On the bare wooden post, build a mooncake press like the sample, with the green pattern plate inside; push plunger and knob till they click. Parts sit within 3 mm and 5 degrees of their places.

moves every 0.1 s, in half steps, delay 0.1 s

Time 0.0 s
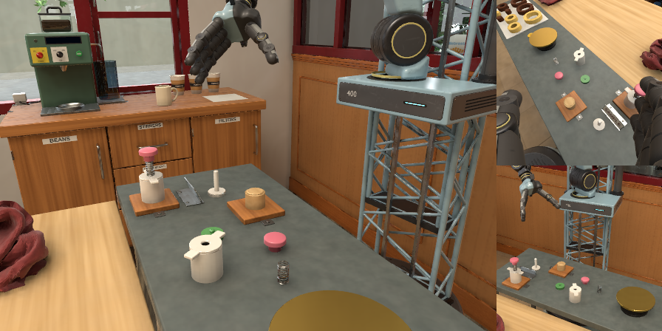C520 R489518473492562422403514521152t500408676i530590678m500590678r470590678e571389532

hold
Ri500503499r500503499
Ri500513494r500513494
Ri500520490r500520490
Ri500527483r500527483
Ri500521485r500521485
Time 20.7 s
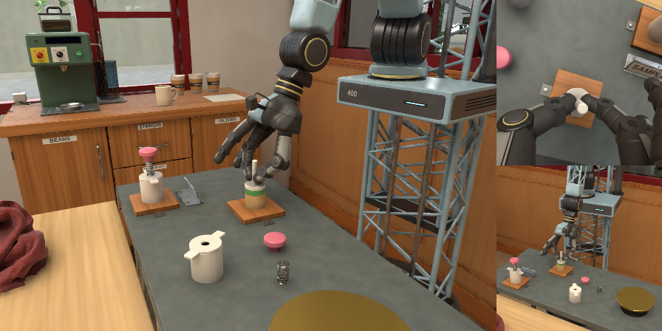C520 R501574444462591481437490577003t500484673i530595677m500511677r470595677e563404479

hold
hold
hold
R500502500t500528486m500454469
Rt500513495m500477489
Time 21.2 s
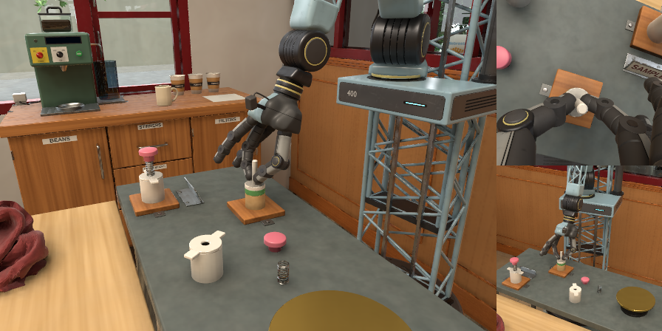C520 R501574444462591482437489577004t500484673i530595677m500511678r470595677e564404478

Rt500499500m500499500
Rm500500499
Rt500499500m500500499
R498502501499500498500
Rt500498500m500500499
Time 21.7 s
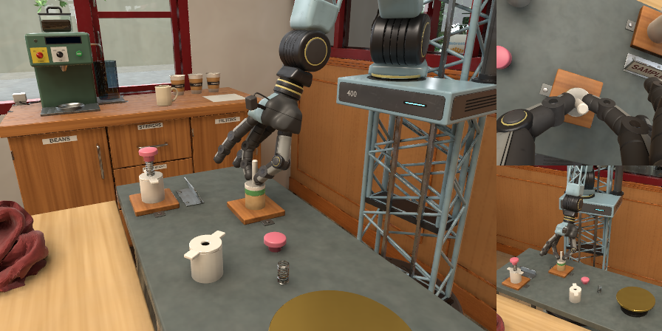C520 R501575443462591482437489577008t500483673i530595677m500514678r470595677e564404478

R500498500t500493501i500505497m500505500r500505497
R501486497t500485502i500517491m500514500r500517491
R499472492t500482502i500519489m500517500r500519489
R489466470499506503500t500484501i500516489m500515500r500516489
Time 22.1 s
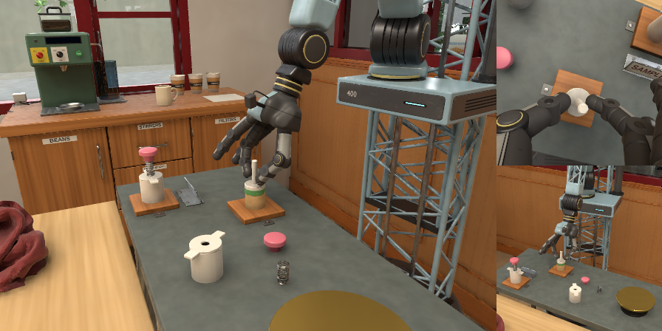C520 R501572443463591481437490577031t500471675i530609669m500525677r470609669e566403480

R481472445497510503500t500486501i500511492m500512501r500511492
R475482422496514501500t500488501i500510492m500510501r500510492
R472490414496516501500t500488500i500507494m500511500r500507494
R472496408495518504500t500488500m500511500
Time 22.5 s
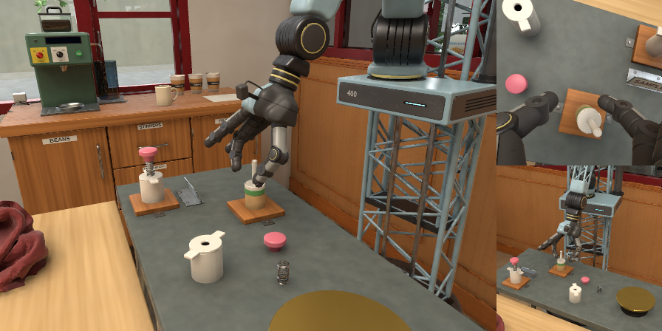C520 R496567429460590483445492583060t500455676i530621660m500539678r470621660e575406469

R470500402495518504500t500487500i500505496m500511500r500504496
R467502401493518505500t500491500i500503497m500508500r500503497
R467504401493518505500t500496500i500504497
R470506402493518505500t500499500
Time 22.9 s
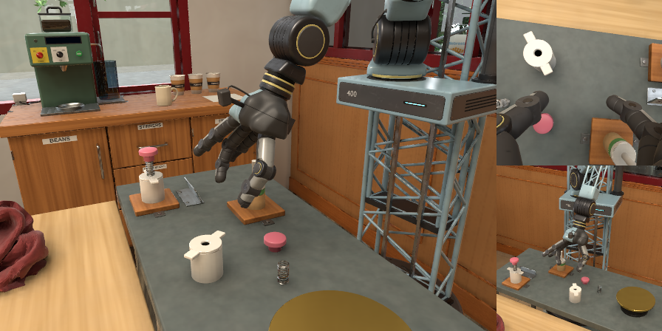C520 R489568408456589485457495590082t500444676i530624658m500550678r470620661e585417450

R470506402495516504500t500502500r500503497
R471510413495514504500
R477514430495514504500r500503497
R485518452497510503500r500503497
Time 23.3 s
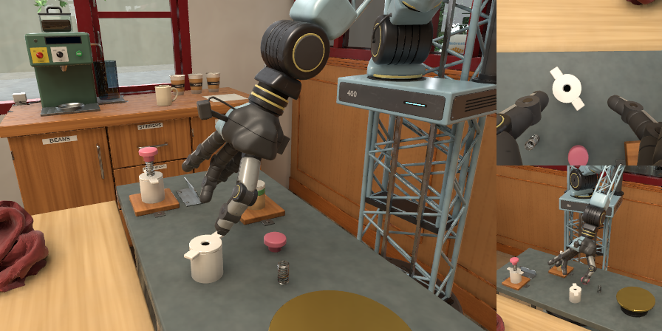C520 R483570389453588487468497595081t500446676i530624658m500550678r470618663e593432435

R491520474497504503500t500501500r500503497
R495516491
R498508501r500505496
R501502502
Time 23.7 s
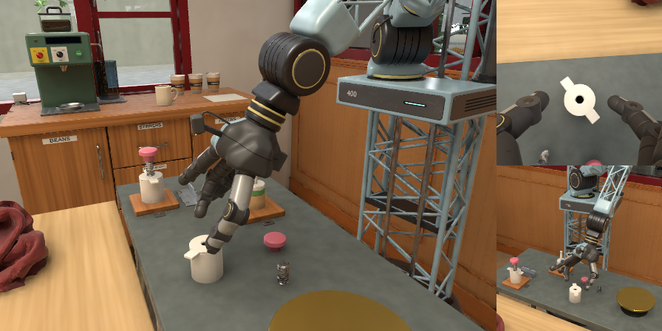C520 R482573386452587487470497595081t500446676i530624658m500551678r470616664e593436431

Rr500506495
Rr500505496
R498506501t500504500m500497500r500505496
R494520502t500505500m500495500
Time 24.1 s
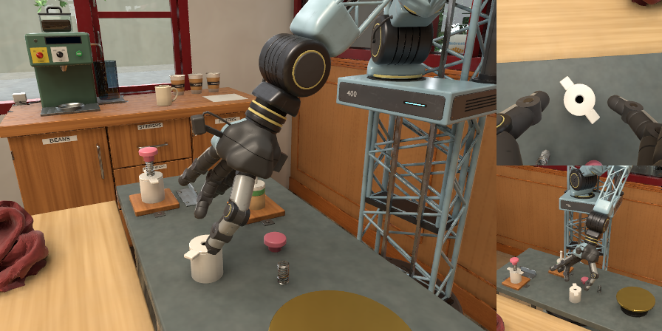C520 R482574386452587487470498595080t500447676i530624658m500550678r470623659e593436431

R492536503t500505500m500495500
R495548504t500505500m500495500
R499548503t500505500m500495500
R500536500t500505500m500495500
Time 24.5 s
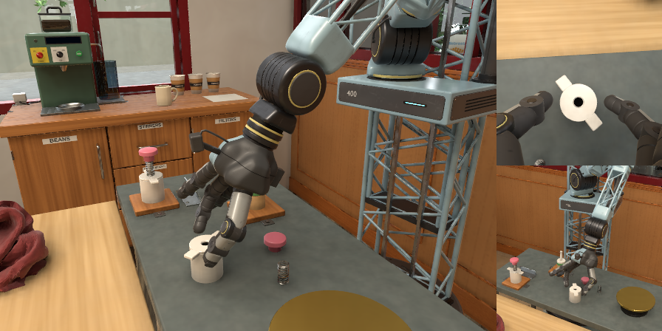C520 R481583386452587487470497595068t500452676i530624658m500544678r470623659e588441429

R502520499t500505500m500495500
Rt500505500m500495500
Rt500505500m500495500
Rt500505500m500495500
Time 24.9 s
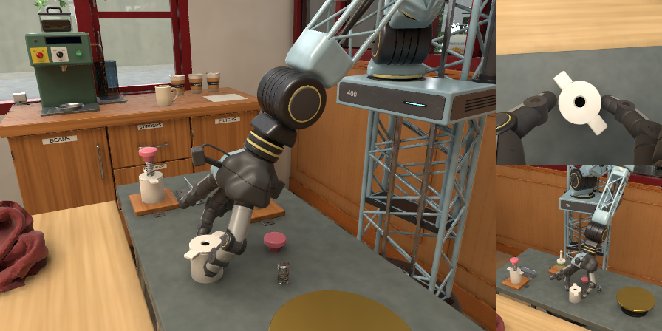C520 R481585386452587487470498595057t500458676i530624658m500538678r470623659e587442428

Rt500505500m500495500
Rt500505500m500495500
Rt500505500m500499500
Rt500504499i500499500m500493498r500501499
Rt500509498i500496503m500484496r500497502
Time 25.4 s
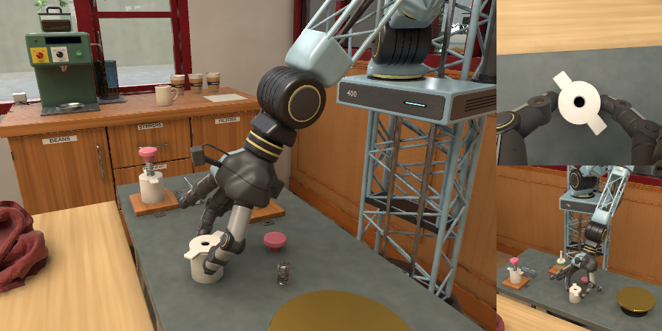C520 R481585386452587487470498595050t500462676i530624658m500535679r470623659e587442428

Rt500513496i500493506m500477493r500493506
Ri500493505m500479494r500492506
Rt500514497i500494504m500478494r500494505
Rt500514497i500495504r500495504
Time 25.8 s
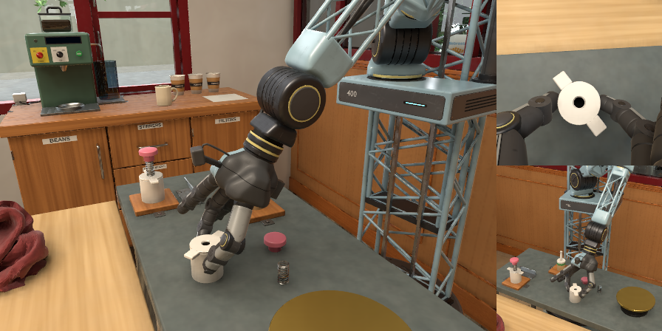C520 R481585386452587487470498595047t500463676i530613666m500533678r470614666e587442428

R499490503i500492505r500493504
R499476503r500496502
R505458515500494500500
R513446536500482500500i500495502e482426557
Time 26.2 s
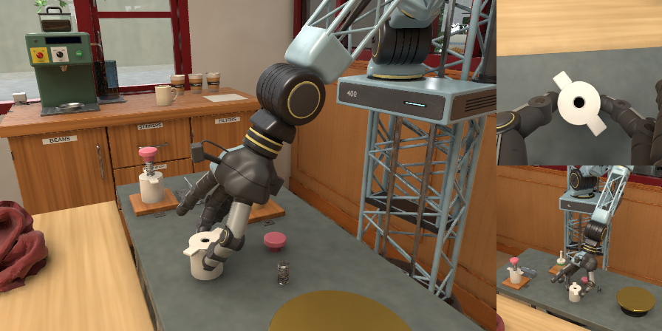C520 R481582387452587487470498595047t500463676i530605672m500533678r470603673e588438431

R516446552500476500500e462410579
R515458554499476498500i500495502e449416584
R515468548499476498500i500494503e441426586
R516472545502476499500e438436588
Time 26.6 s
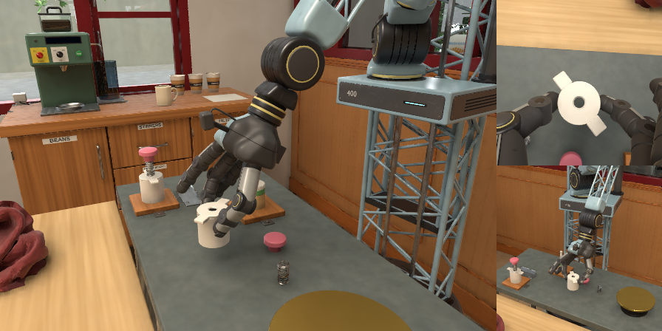C520 R485572397455587479454498589047t500463676i530599674m500533678r470602674e578421448

R513476544502480499500e439446587
R513480538499480498500e441454584
R514482540499480498500e440458589
R511476543499480498500e444462588
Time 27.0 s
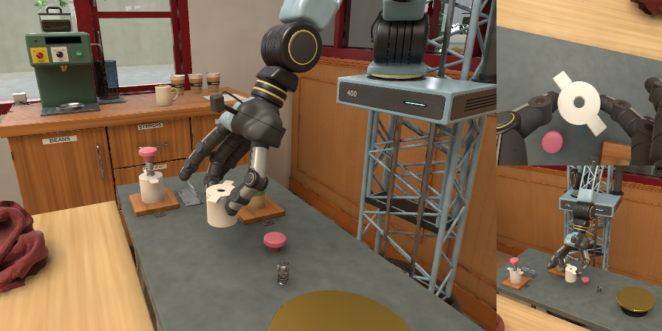C520 R487568403458587474443497582047t500463676i530595676m500533678r470602674e570413460

R512478540499480498500e448466588
R511480538499482498500e453470584
R511482538499482498500
R512482534499482498500
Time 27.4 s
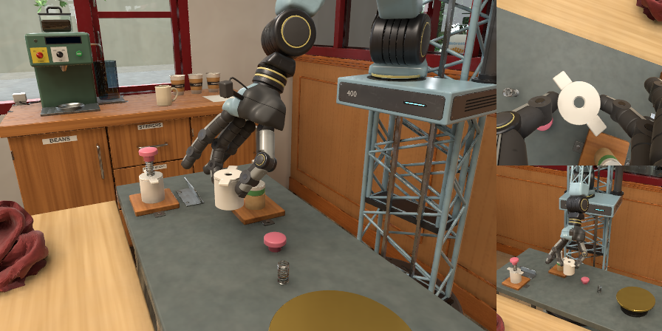C520 R490563413462587467431497573047t500463676i530595676m500533678r470602674e558405482

R512482534499482498500
R512484534499484498500
R510484535500484500500
R510484535500484500500
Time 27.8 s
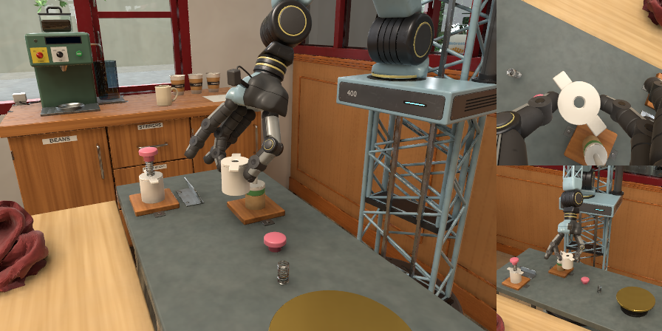C520 R493560420467587463423497563047t500463676i530595676m500533678r470602674e553401496

R509484533499484498500
R511486530499484498500
R509484531499484498500
R509484531499484498500
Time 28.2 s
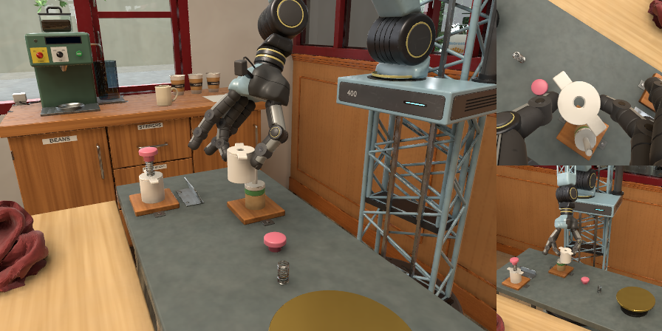C520 R495556426471587459416497554047t500463676i530595676m500533678r470602674e550399509

R511484532500484500500
R511484530500486500500
R511484530499486498500
R509486531499484498500
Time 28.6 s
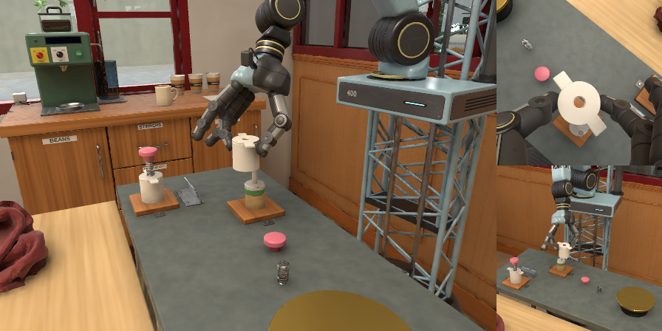C520 R497553433475587456410497544047t500463676i530595676m500533678r470602674e550398521

R507486532499484498500
R509488533499482498500
R513492536500482500500
R512498534500484500500e493504547
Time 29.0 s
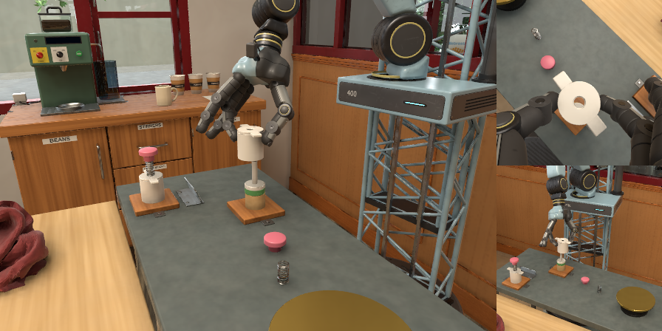C520 R499550440482587454406497533047t500463676i530595676m500533678r470602674e548398533

R507510521499488498500e485508529
R503514509e482510515
hold
hold
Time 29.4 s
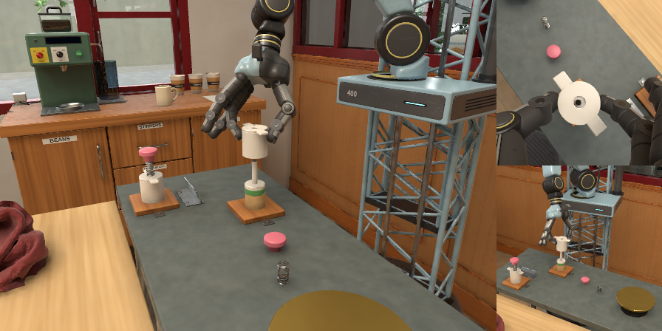C520 R501552444485587452403498526047t500463676i530595676m500533678r470602674e546399537

R502500499
hold
hold
R499518503
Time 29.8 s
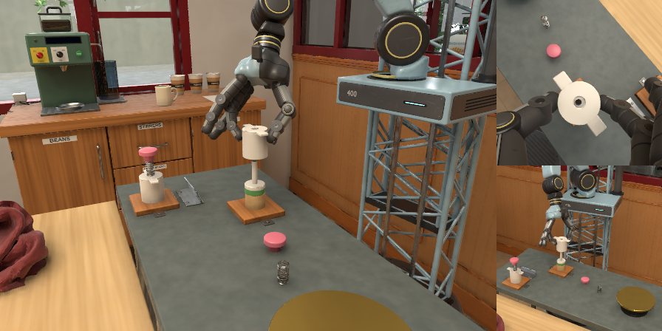C520 R501552444485587452403498526047t500463676i530595676m500533678r470602674e546399537

R499538503
R496556501
R498560501
R502550499
